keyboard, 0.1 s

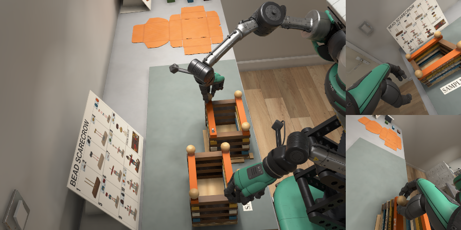R 48 877 1058, 0 100 1, 40 -1 92, 24, tips 14 27 124, 24 66 125, 6 65 126, -10 42 56, -22 41 51. L 117 837 584, 0 100 1, 100 0 2, 44, tips 15 -17 125, 24 -76 125, 6 -77 125, -10 -40 66, -22 -39 59. Base. Camera 1886, -6 67 74, 100 10 0

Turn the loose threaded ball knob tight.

R> w1 q9 z3 thumb 0 -1 0 index 0 1 0 middle 0 1 0
